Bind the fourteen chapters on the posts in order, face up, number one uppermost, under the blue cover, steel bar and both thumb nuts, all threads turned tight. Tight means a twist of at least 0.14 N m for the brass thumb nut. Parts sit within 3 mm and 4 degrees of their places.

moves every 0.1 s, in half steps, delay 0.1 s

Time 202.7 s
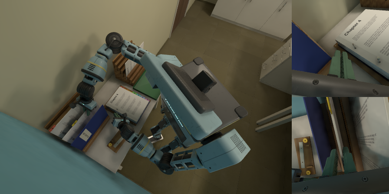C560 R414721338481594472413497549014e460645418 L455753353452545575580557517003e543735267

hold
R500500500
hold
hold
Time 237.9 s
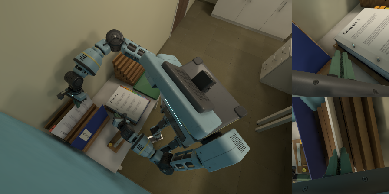C560 R401710345482594471412498548004e460642418 L455753353452545575580557517003e543735267

hold
hold
R500484500
R500468500
R500456500
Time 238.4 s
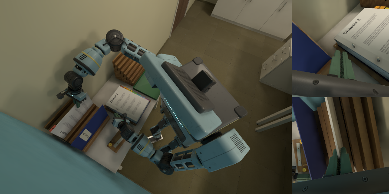C560 R401708345483594471412499548004e461640418 L455753353452545575580557517003e543735267

R500452500
R502440499
R502432499
R504440505496502501500
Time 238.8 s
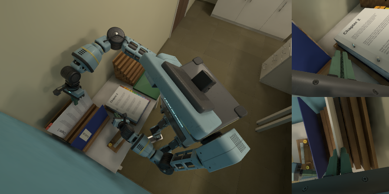C560 R401696345482594471412498548004e463636419 L455753353452545575580557517003e543735267

R506454513492502499500
R512470529483504496500
R521484546475506495500
R529496565464510492500
